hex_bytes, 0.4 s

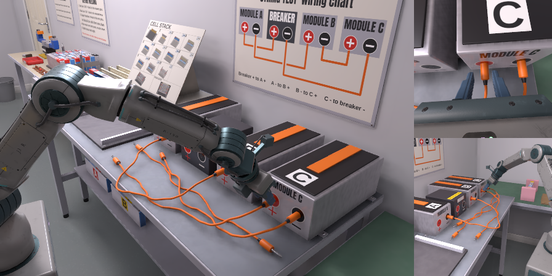R 147 516 730, 45 82 35, 64 -2 -77, 34. Camera 1451, 0 43 90, 100 0 0

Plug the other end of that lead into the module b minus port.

6D45085299848105BEB06
